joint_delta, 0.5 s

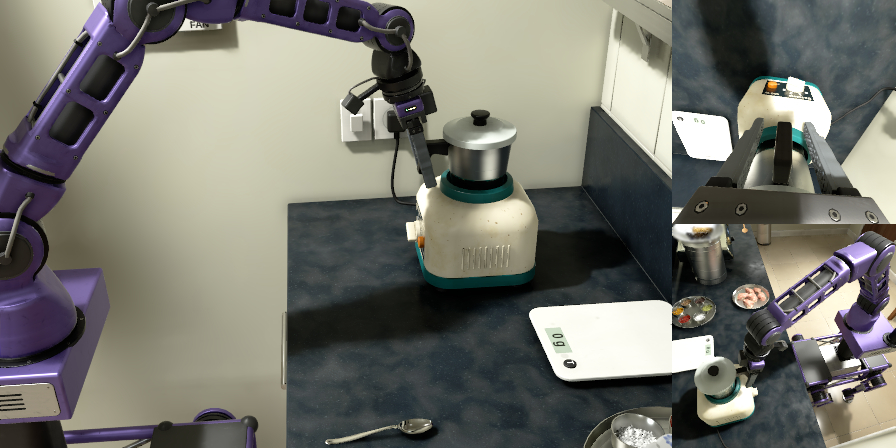R joints -22 34 0 75 -6 56 21, 616 215 186, 26 1 -97, -5 100 0, 54. Torso joints 88. Camera 435 -931 727, 3 88 -48, 100 -5 -4

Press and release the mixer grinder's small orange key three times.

R488449496573494473516501
